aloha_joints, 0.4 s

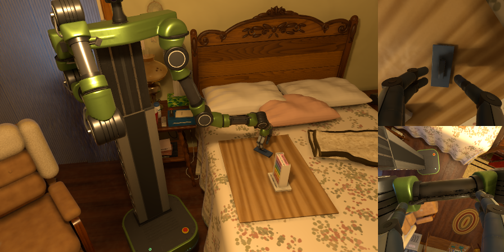R joints 0 79 129 0 112 0, 259 -219 1535, 0 0 -100, 100 0 0, 126, tips 0 -75 146, 12 74 147, -12 74 147. L joints 67 13 71 -28 -54 -133, 241 711 817, 0 -1 -100, -23 97 -1, 49, tips 0 34 146, 12 -32 147, -12 -32 147. Torso joints 730. Base. Camera 1205 -311 1881, -74 38 -55, 49 87 -7
[1.176, 0.225, 1.243, -0.487, -0.939, -2.329, 0.39, 0.000, 0.034, 0.146, 0.012, -0.032, 0.147, -0.012, -0.032, 0.147, 0.001, 1.383, 2.254, 0.000, 1.948, -0.001, 1.00, 0.000, -0.075, 0.146, 0.012, 0.074, 0.147, -0.012, 0.074, 0.147, 0.730, 0.000, 0.000, 0.000]

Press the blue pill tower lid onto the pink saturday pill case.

[1.178, 0.224, 1.240, -0.493, -0.933, -2.325, 0.39, 0.000, 0.034, 0.146, 0.012, -0.032, 0.147, -0.012, -0.032, 0.147, 0.000, 1.383, 2.254, 0.000, 1.948, 0.000, 1.00, 0.000, -0.075, 0.146, 0.012, 0.074, 0.147, -0.012, 0.074, 0.147, 0.730, 0.000, 0.000, 0.000]
